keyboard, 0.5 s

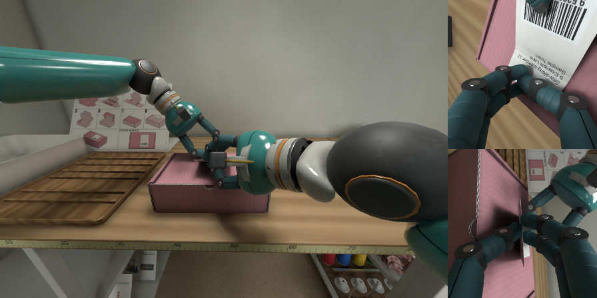R -22 132 269, -61 32 72, 1 -91 42, 0, tips 0 -7 144, 12 6 146, -12 5 146. L -24 154 358, 65 76 -4, -72 60 -35, 0, tips 0 3 143, 12 -2 146, -12 -3 146. Base. Head 0 22. Camera 243, 0 37 93, 100 0 0

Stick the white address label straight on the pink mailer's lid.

R> r3 w2 z2 thumb 0 -17 7 index 0 15 6 middle 0 15 5 L> d1 r18 s16 thumb 0 -2 -2 index 0 -1 0 middle 0 1 -1
